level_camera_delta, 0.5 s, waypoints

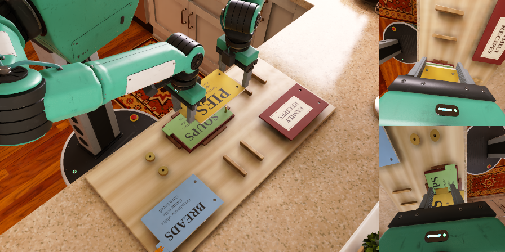R -13 724 558, 0 100 -2, -69 1 73, 44. L 131 725 695, 2 100 1, 69 0 -72, 78. Base. Camera 1751, 0 82 58, 100 0 0

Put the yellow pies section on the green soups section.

R475512476501501499500 L468512469498500501499 B500500500
